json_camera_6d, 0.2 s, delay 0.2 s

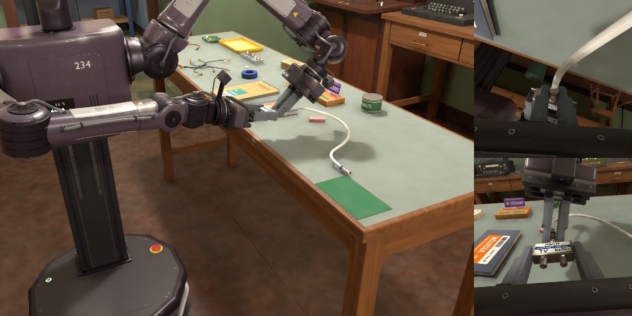R 73 -119 1141, 85 -4 52, 49 40 -77, 54. L 108 -125 1160, -66 73 19, 48 60 -64, 10. Camera 1312, -2 -88 -47
{"right": {"position": [0.073, -0.119, 1.141], "rotation": [0.176, -0.915, -0.362, 0.490, 0.401, -0.774], "gripper": 0.054}, "left": {"position": [0.108, -0.125, 1.160], "rotation": [0.580, 0.325, 0.747, 0.480, 0.604, -0.636], "gripper": 0.010}}

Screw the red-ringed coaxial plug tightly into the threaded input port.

{"right": {"position": [0.073, -0.121, 1.141], "rotation": [0.176, -0.915, -0.364, 0.486, 0.402, -0.776], "gripper": 0.044}, "left": {"position": [0.109, -0.125, 1.160], "rotation": [0.810, 0.466, 0.356, 0.425, -0.048, -0.904], "gripper": 0.001}}
